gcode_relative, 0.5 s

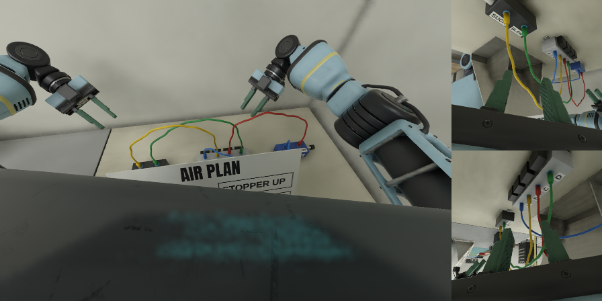R 530 -34 209, -46 51 -73, -61 -78 -17, 38. L 410 422 233, -26 -68 -68, 81 -54 23, 39. Base. Head 6 55. Camera 96 7 573, 56 6 -82, 10 -100 0

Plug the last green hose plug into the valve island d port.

M2
